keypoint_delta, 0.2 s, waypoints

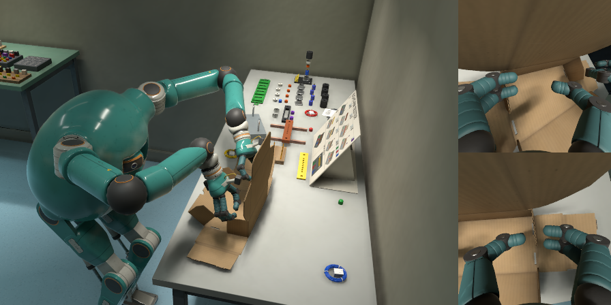R 46 856 1004, 45 88 -17, -36 0 -93, 25, tips 0 -22 130, 12 20 130, -12 21 130. L 120 851 1176, 31 66 -69, -63 -40 -67, 49, tips 0 33 129, 12 -32 131, -12 -33 131. Base. Camera 943, 2 53 85, 100 -3 0

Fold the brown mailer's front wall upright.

R501502499502500506499500497t500500500i500501500m500501500 L502507500495497496500503502t500499500i500500500m500495502 B500500500
